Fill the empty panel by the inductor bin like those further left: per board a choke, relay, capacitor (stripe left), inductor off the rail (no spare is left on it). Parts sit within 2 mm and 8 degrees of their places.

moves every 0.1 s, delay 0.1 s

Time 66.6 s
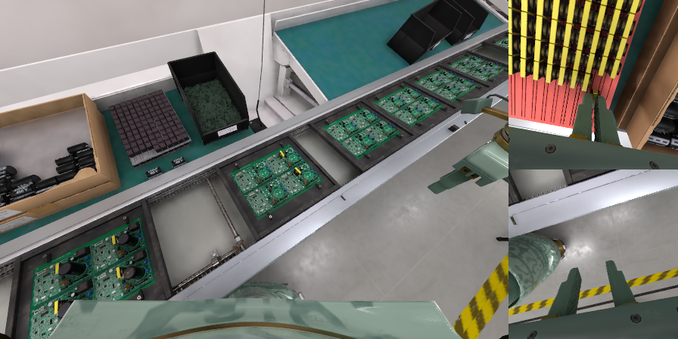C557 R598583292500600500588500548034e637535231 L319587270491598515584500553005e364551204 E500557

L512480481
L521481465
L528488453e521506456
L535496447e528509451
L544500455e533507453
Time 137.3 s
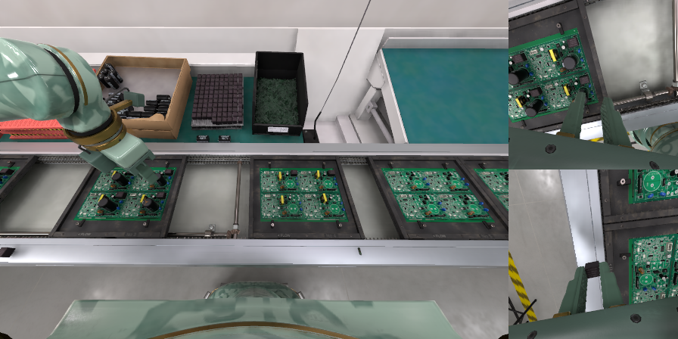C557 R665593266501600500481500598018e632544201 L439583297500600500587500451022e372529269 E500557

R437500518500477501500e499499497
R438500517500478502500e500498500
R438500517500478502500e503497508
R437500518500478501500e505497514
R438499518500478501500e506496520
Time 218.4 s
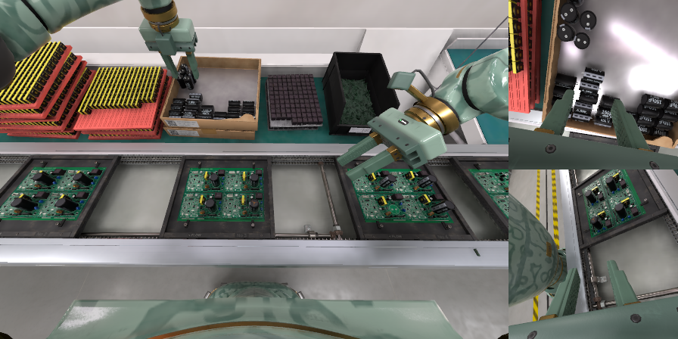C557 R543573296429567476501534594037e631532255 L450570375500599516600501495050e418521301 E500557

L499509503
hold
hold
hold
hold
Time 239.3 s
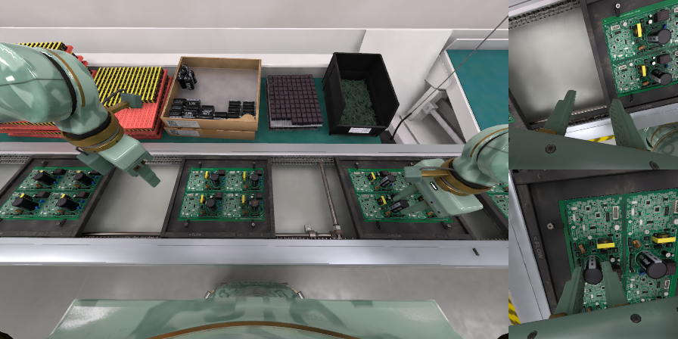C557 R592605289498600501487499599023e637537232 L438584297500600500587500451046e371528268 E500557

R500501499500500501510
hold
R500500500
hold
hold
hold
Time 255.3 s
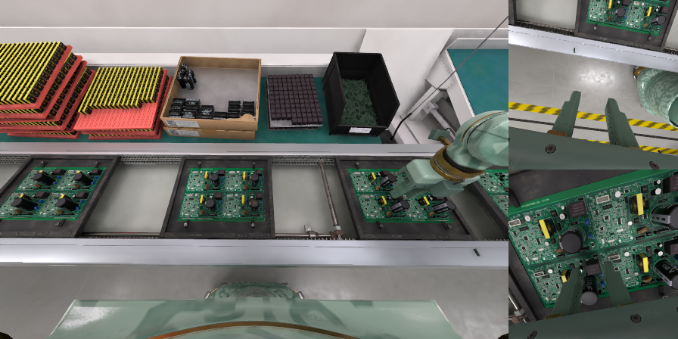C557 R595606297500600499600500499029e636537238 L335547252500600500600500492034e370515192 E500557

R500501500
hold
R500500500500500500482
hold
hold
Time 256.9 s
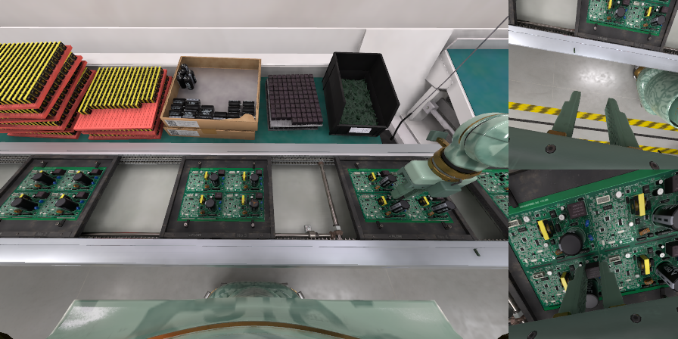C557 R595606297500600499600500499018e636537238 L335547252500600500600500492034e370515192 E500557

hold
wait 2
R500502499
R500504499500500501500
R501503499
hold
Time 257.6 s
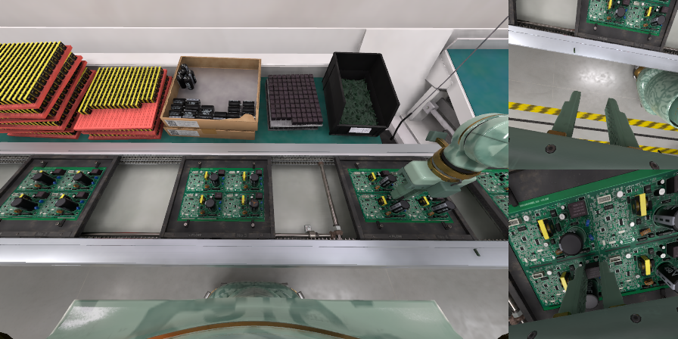C557 R595607297499600499600501500018e636537238 L335547252500600500600500492034e370515192 E500557

R500501500
hold
R499500501
hold
hold
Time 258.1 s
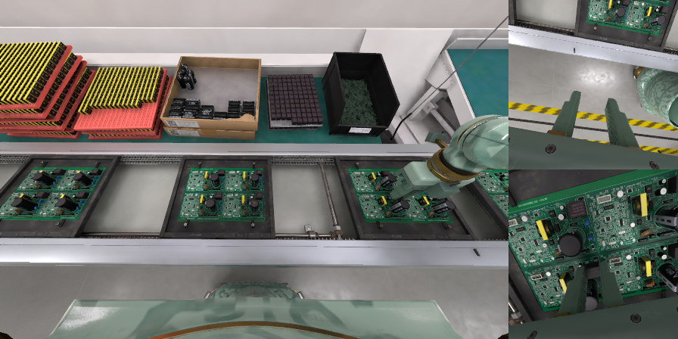C557 R595607297499600499600501500018e636537239 L335547252500600500600500492034e370515192 E500557

R501501500
hold
R501502499
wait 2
R501501499
R501500499
hold
R500500498
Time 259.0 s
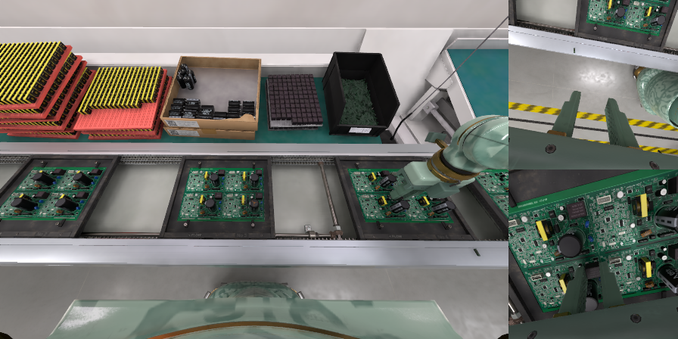C557 R595608297499600499600501500018e636537238 L335547252500600500600500492034e370515192 E500557

R500500499
R500500500
R500500501
hold
R501500500
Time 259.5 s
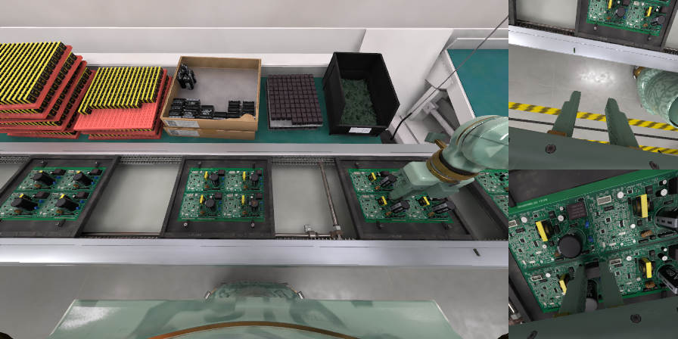C557 R595608297499600499600501500018e636537238 L335547252500600500600500492034e370515192 E500557

hold
hold
R500500499
hold
R499500500
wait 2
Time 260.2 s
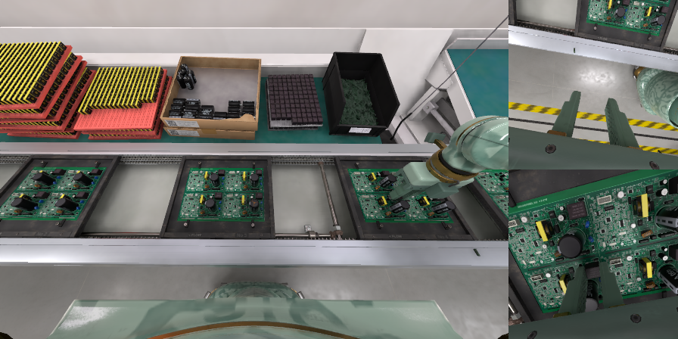C557 R595608297499600499600501500018e636537238 L335547252500600500600500492034e370515192 E500557

R500500500
R501501500
hold
hold
R500500499
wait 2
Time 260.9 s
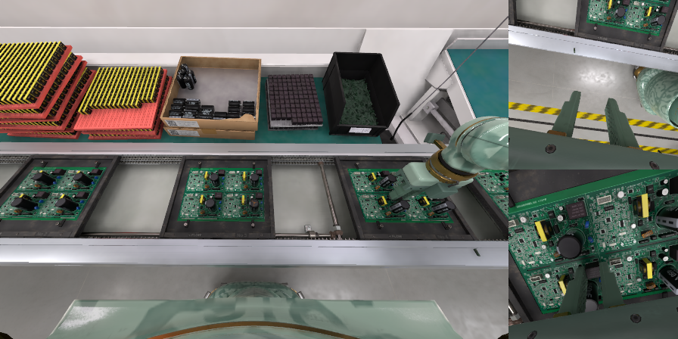C557 R595608297499600499600501500018e636537238 L335547252500600500600500492034e370515192 E500557

R500500500
R500501500500500500510
R500501500500500500509
hold
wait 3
R501495499 L498507501500492500500
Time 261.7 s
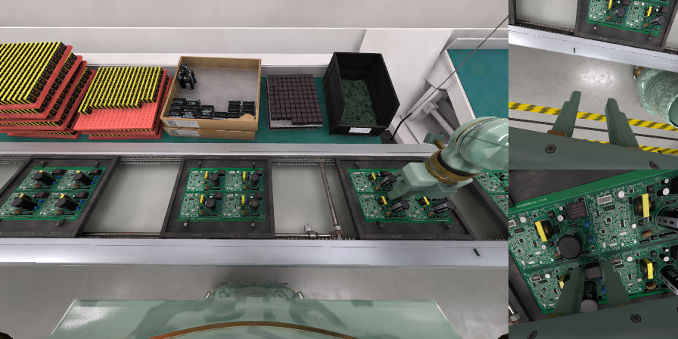C557 R595609297499600499600501500027e636537239 L335547252500600500600500492034e370515192 E500557

R501488499 L495516503500483500500
R499479500 L492528505500473500500
R499473500 L489536506500465500500e496509502
R500477500 L488540506500461500500e495510504
R500484500 L488541506500460500500e496507505
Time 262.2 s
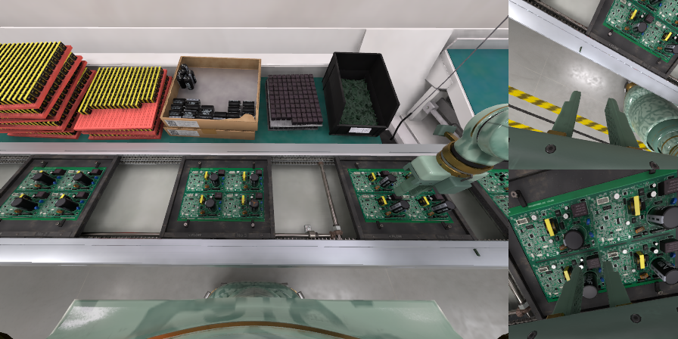C557 R595599297499600500600501500027e636536237 L331561255500600500593500537034e369518193 E500557

R500492500 L488540507500460500500e496505507
L488541507500460500500e495504510
L488540506500460500500e494504512
L487540506500459500500e494505513
L487540506500460501500e493505515
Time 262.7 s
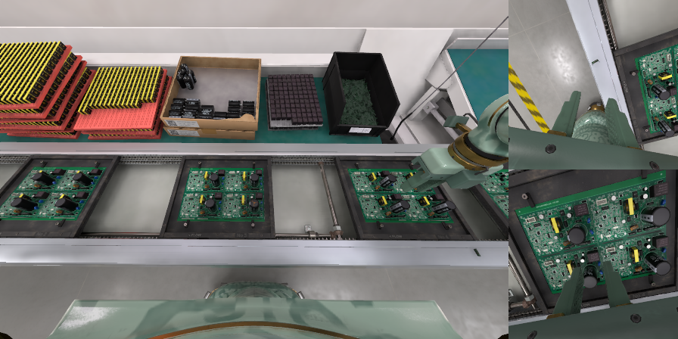C557 R595596297499600499600501500027e636536237 L324583258501600500541500591034e366521200 E500557

L488538506500463501500e493506516
L491530505500470500500
L494521503500479500500
L497510501501489501500
hold
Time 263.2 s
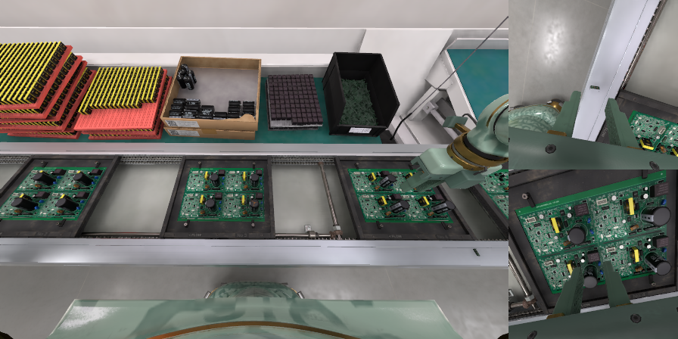C557 R595596297499600499600501500027e636536237 L320600261500600500487501599034e363523206 E500557

L500499500500500500500
hold
hold
hold
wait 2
L503506500500500500493
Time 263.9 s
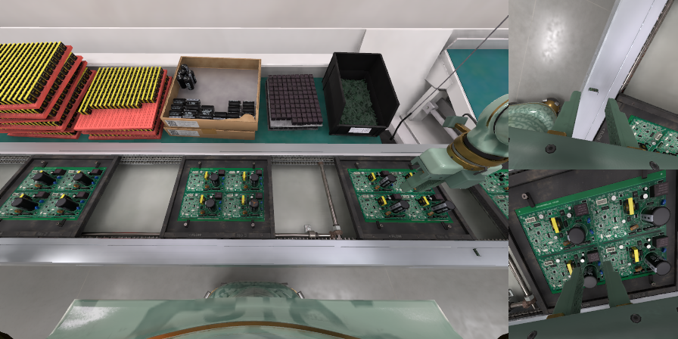C557 R595596297499600499600501500027e636536237 L319600261500600500486500599034e363523206 E500557

L506513501
L507518501500499500500
L506520501
L503515500
L501508500
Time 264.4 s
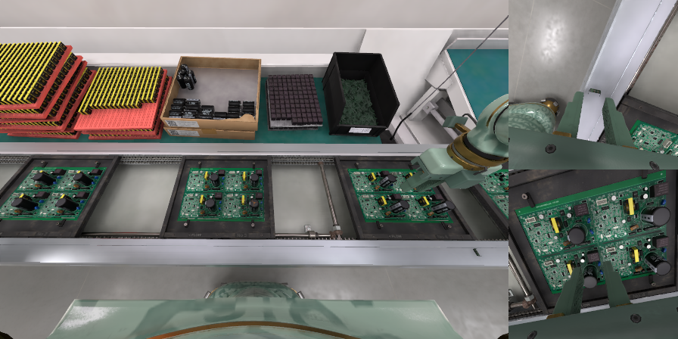C557 R595596297499600499600501500027e636536237 L322608261500600500485500599027e362524208 E500557

L500503500
hold
hold
hold
L500500500500500500486
hold
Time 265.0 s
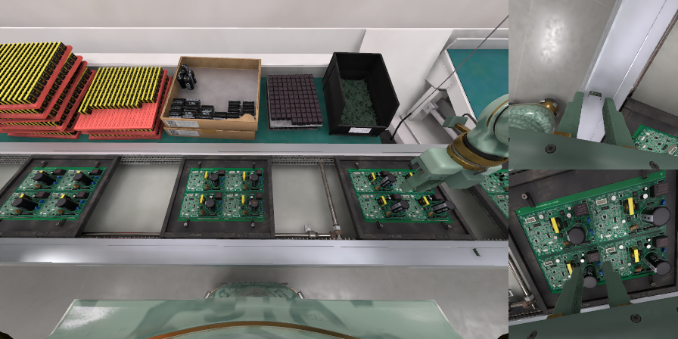C557 R595596297499600499600501500027e636536237 L322610261500600500485500599022e362525208 E500557

hold
hold
L500500500501500500496
hold
hold
R495499500500495501486 L501492500500500500490
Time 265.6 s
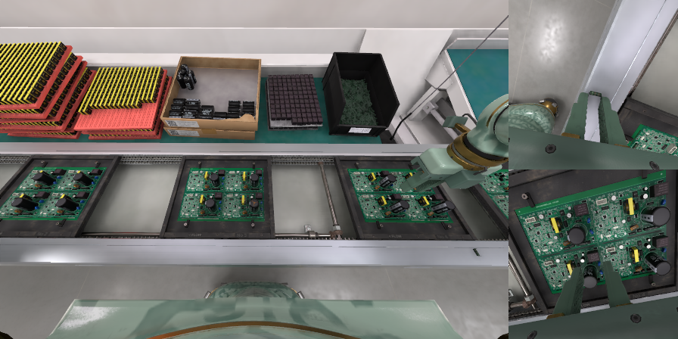C557 R595596297499600499600501500027e636536237 L322609261500600500485500599016e362525208 E500557

R489497501500489503500 L503482500500501500500
R479495502500480506500 L515474503500508498500e504494489
R470493502501471509500 L531471507500516496500e505494487
R463492503501465511500 L549480511500525493500e504495490
R460491503501462512500 L563490514500532490500e502498495
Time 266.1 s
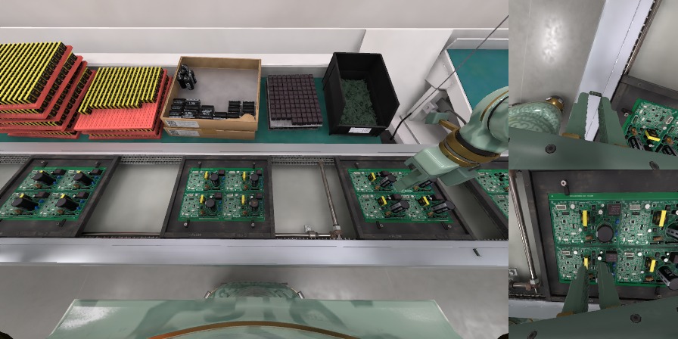C557 R587594298491600498595509529013e636535241 L329599263502600501497500600015e364522204 E500557

R458490503503461512500 L568495515500535489500e500501500
R458490503506460513500 L570496515501536489500e498504505
R460490503507461514500 L569496515502536489500e496507508
R459490503508461515500 L570496515504536489500e495508511
R459490503510462515500 L570496516506535488500e494511516
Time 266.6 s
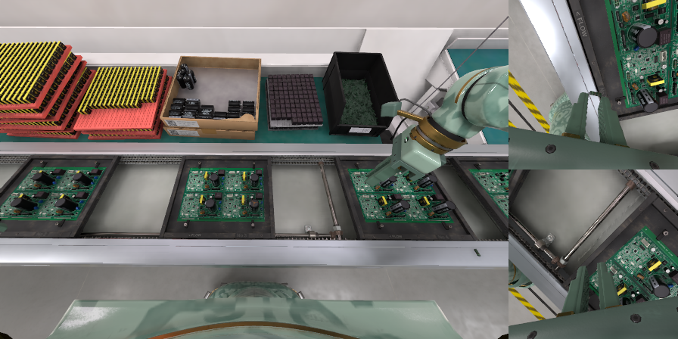C557 R562589299470595491540521589013e631535256 L368595271520598494562492578015e363523205 E500557

R459490503512463515500e490501522 L570496516507535487500e493513521
R458489503514464516500 L570495515507535486500e492515528
R459489504515465516500 L570495515508534487500e492516533
R459490504516465517500 L571496516510533487500e494518540
R459489503517465518500 L571495515511533486500
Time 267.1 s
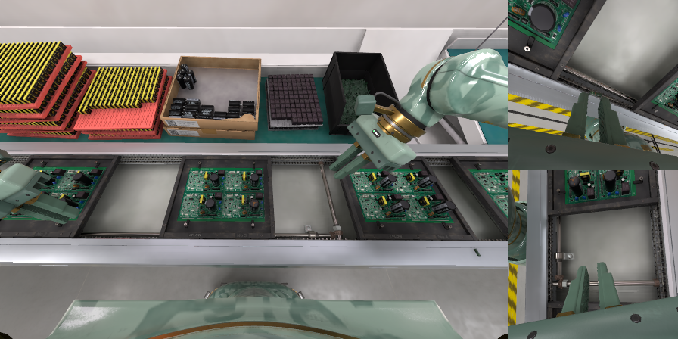C557 R542584301454587486476503597013e626537266 L402593279535593489590470530015e360530216 E500557

R459489503519467518500 L570495515512532485500
R460489504520469518500 L568495515514531485500
R459489503522469518500 L570495515515531485500
R460491503522471518500 L569494515515531485500
R459497500520475517500 L570494516516530484500
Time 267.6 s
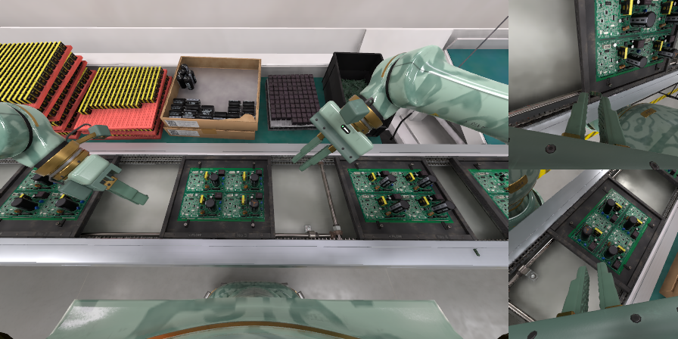C557 R519578303437575480431458559013e617545278 L439591287550585484579448467015e361539243 E500557

R461504498515481513500 L569495516517528484500
R471509496509489508500 L570494516519527483500
R482511497504496503500 L570494515520527483500e537524549
R493507498 L567494514520525483500
L559495512518522485500
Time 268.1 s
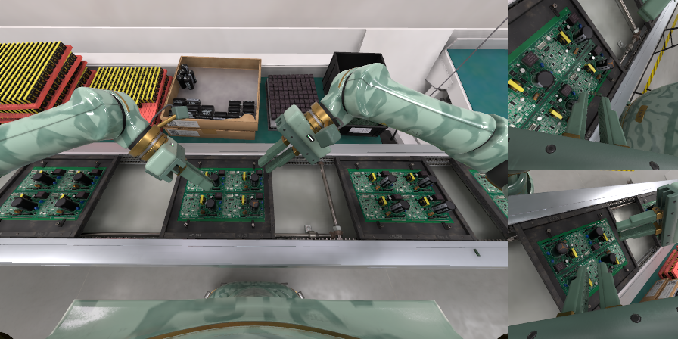C557 R502580301430567476429434524013e606555286 L476588295564574479531450419015e377553273 E500557

L543497509513516489500
L528498506508510493500
R500500499 L514498502504505496500
hold
hold
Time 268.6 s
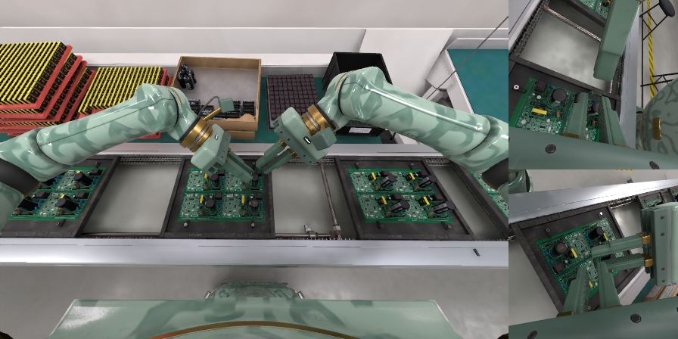C557 R501581301429567476429434524013e606556286 L496586299570567475499466406015e391561285 E500557

L500500500
R499500500
R496502500499500501500
R492505499499499502500
R490507498
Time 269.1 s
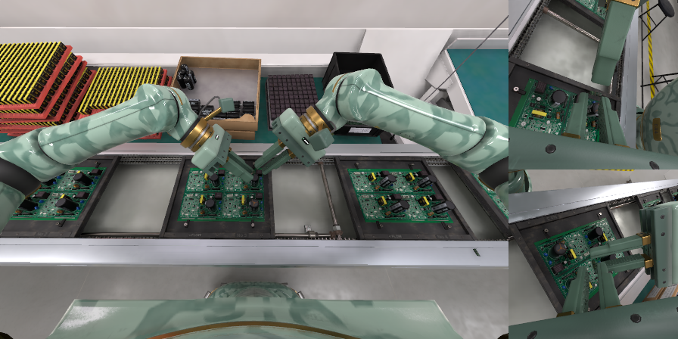C557 R499582301429565475430433525013e604557286 L496587300570566475499466406015e391561285 E500557

R490508497500499501500
R493506497
R496503498
hold
hold
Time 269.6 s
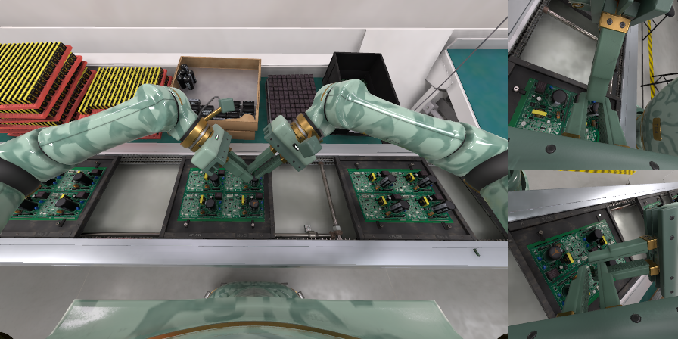C557 R496585301428565474430432524013e602559287 L496587299570567475499466406015e391561285 E500557

R501499499
R502499500500499499500
R501499500
hold
hold
R500499500500500500487
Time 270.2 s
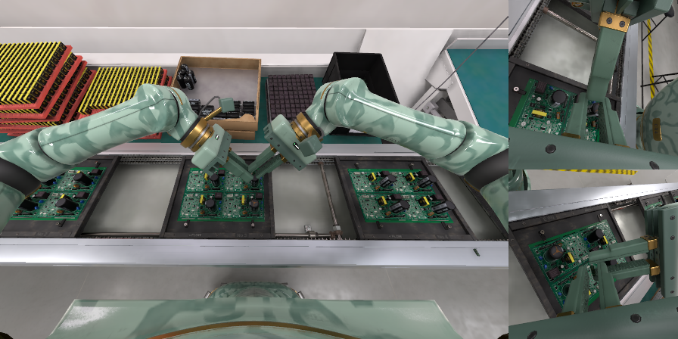C557 R497584301429565474430433524013e602559287 L496587300571566475499466406015e391561285 E500557

hold
hold
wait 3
L500500499500500500510
hold
hold
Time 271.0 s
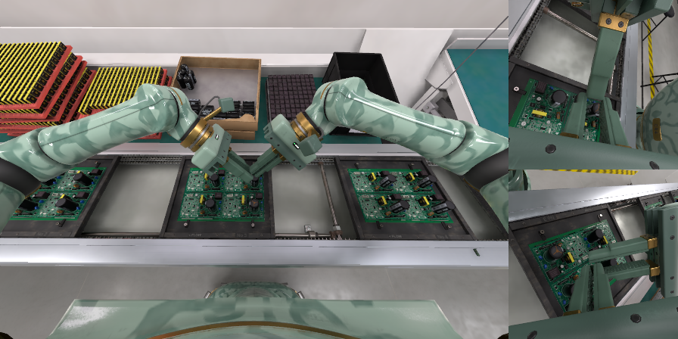C557 R497584301429565474429433524004e602559287 L496587300571566475499466406025e391561285 E500557

hold
L497496501
L492491502
R504500499500501499500 L479489503500495505500
R512501499498503497500 L462491502499487513500
R525502499496507492500 L448494500497480520500
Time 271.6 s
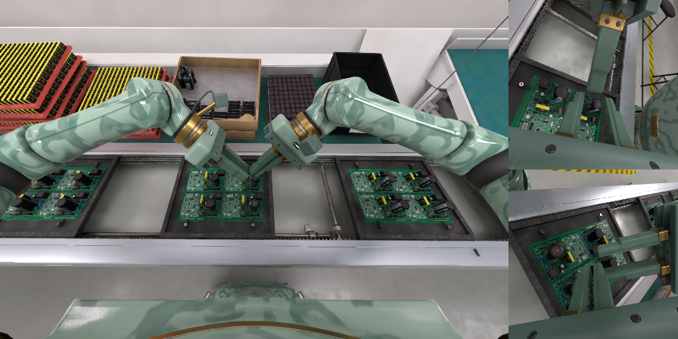C557 R498585301429566474429434525004e604558286 L490583301568570479507466406025e385554281 E500557

R541504499493511487500e527479485 L440499497496474526500
R554506500491514484500e532475479 L437502495496471529500
R562507500490517482500e533475473 L436503494496470530500
R567507500490520481500e532476468 L436502493496470530500
R568507500491521481500 L440501493496472528500
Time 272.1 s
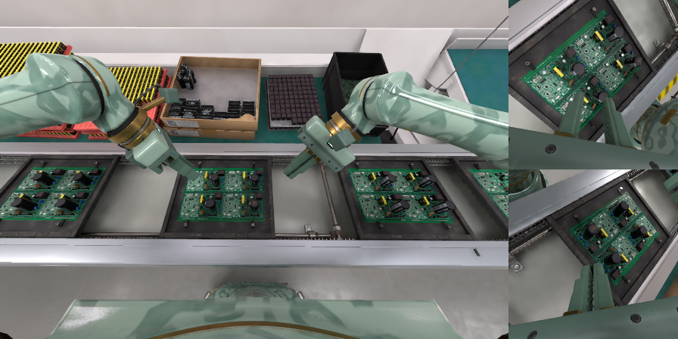C557 R521587301441578479425456548004e617548277 L460584299536593498560475424025e374539272 E500557

R567507500492521481500 L452500494496478523500
R567508500493521481500 L468500496497485516500
R568507500495522482500 L482500497499492510500
R567506500496523483500 L493500498
R569506500497524482500
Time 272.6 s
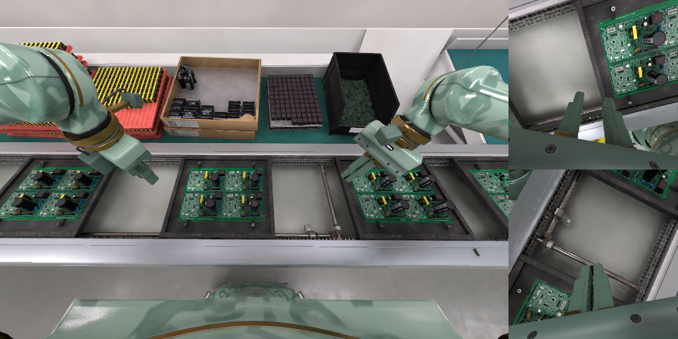C557 R561592302465593489445490583004e632539254 L438584297501600501587500451025e371531267 E500557

R568507500498524483500
R567507500500524484500
R568506500501524484500 L500499500
R560512500501522486500
R548523500502518488500
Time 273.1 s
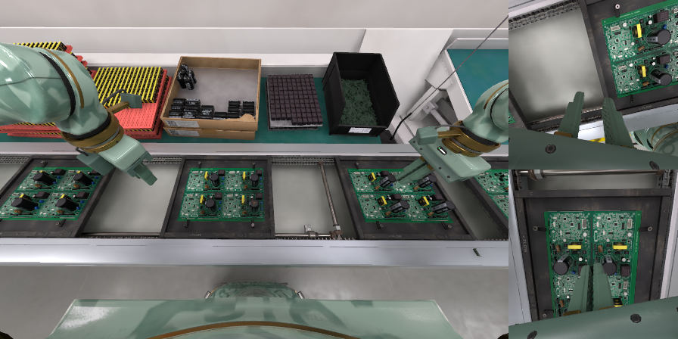C557 R594595302488599497482501598004e635537240 L438584297500600500587500451025e371531268 E500557

R531527501501511492500
R514523501501505496500
R503515500
R500507499
hold
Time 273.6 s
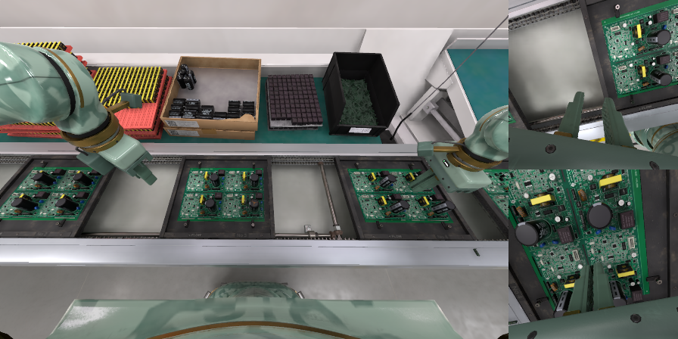C557 R608607302500600499501501600004e636537237 L438584297500600500587500451025e371531268 E500557

hold
R500499500
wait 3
R500503500
R500506500
R500507500
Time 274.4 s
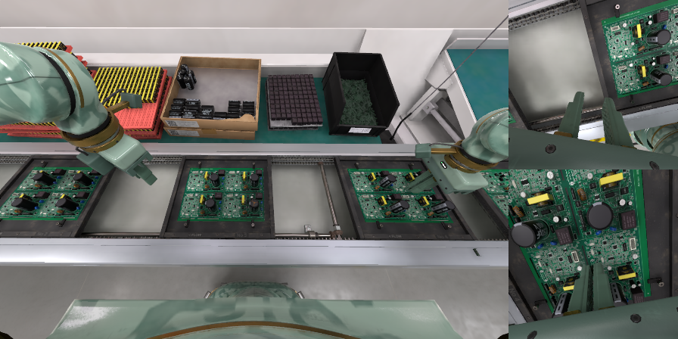C557 R608608302500600500501500600004e636538237 L438584297500600500587500451025e371531268 E500557

R500506500
R500504500
hold
R500501500
hold
R501501499
R501502498
hold
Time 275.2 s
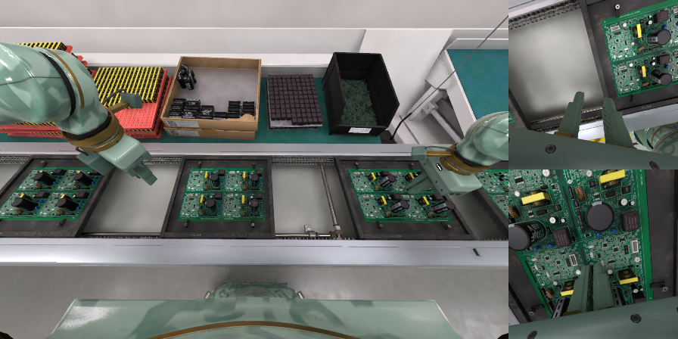C557 R608610303500600500501500600004e636538237 L438584297500600500587500451025e371531268 E500557

R500502499500500500500
hold
R500503500
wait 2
R501501500
R501500500
R500500500
hold
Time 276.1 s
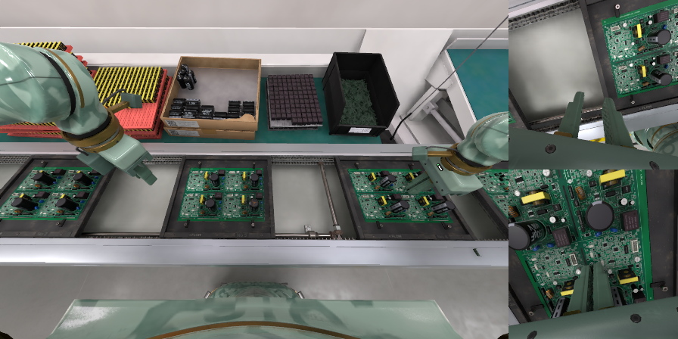C557 R608610303499600500500500600004e636538237 L438584297500600500587500451025e371531268 E500557

hold
R501501499
hold
R502501499
R501501499
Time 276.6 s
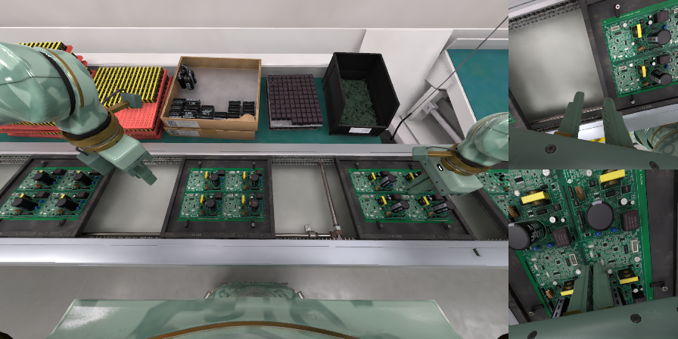C557 R608610303500600500501500600004e636538237 L438584297500600500587500451025e371531268 E500557

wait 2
R500500500
hold
R499501501
R500501501
R501500500
R501500499
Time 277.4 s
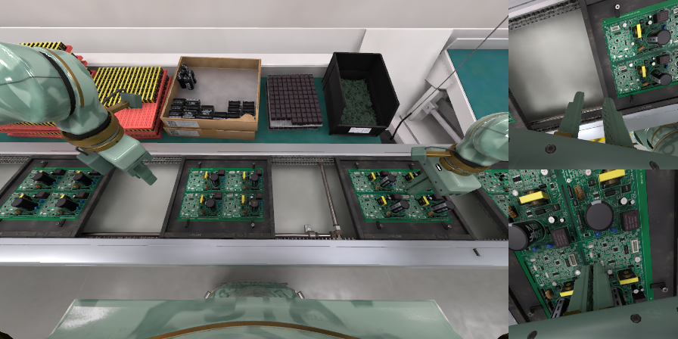C557 R608611303500600500501500600004e636538237 L438584297500600500587500451025e371531268 E500557

R500500499
hold
R500500499
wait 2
R500500499500500500510
R500500499500500500505
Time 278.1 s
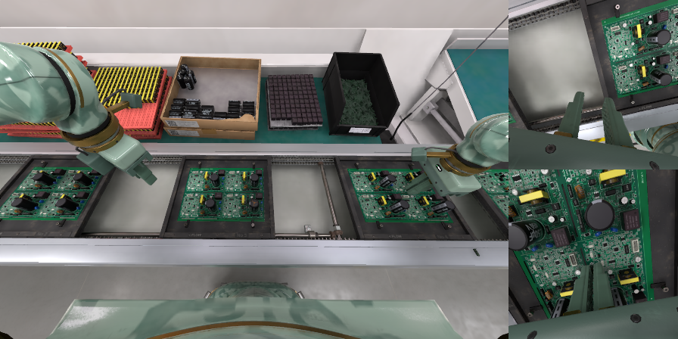C557 R608611303500600500501500600004e636538237 L438584297500600500587500451025e371531268 E500557

hold
hold
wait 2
R500491500
R501481499500501500526
R505468496500503500500
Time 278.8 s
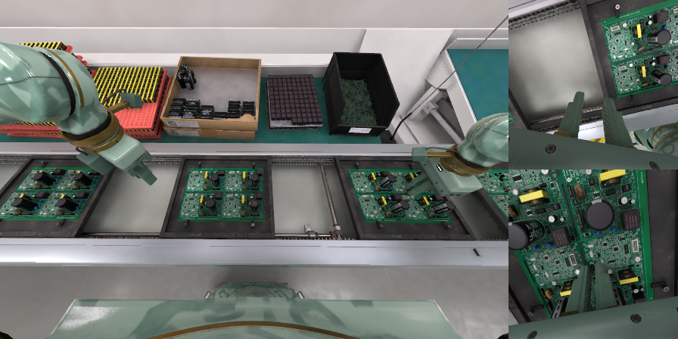C557 R608609302500600500501500600008e636538237 L438584297500600500587500451025e371531268 E500557

R513461492500507500500
R532472482500516500500
R550488472500525500500e501495460
R558495467499529500500e498497459
R557496467499529500500e496497462
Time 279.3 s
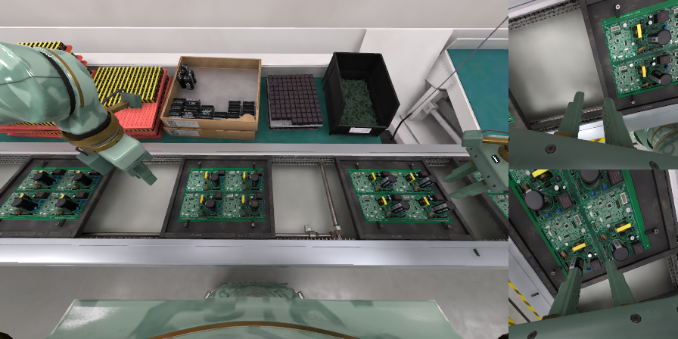C557 R622595295500600500524500597034e637534224 L438584297500600500587500451025e371531268 E500557

R557496466500530500500e495497467
R557496467500529500500e495498473
R558496467500529499500e496497482
R558497467499529499500e496498486
R557496467500529499500e498498492
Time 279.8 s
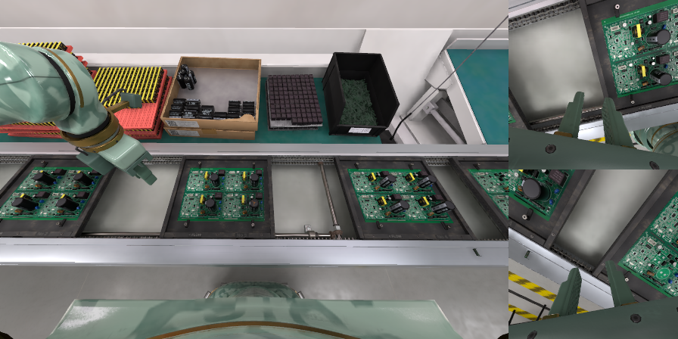C557 R654593277499600500572500569034e634533207 L438584297500600500587500451025e371531268 E500557

R558495467500530499500e499498497
R559496466500530499500e503499507
R557496468499528499500e504500514
R554496470499527499500e505501521
R548497473500525499500e506505526
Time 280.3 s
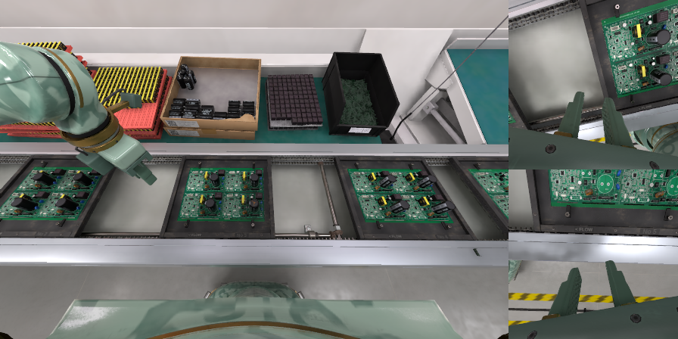C557 R685591259499600500598501521034e634532208 L438584297500600500587500451025e371531268 E500557

R536498480500518499500
R522498489499511499500
R510499495
hold
R501500501500500499500
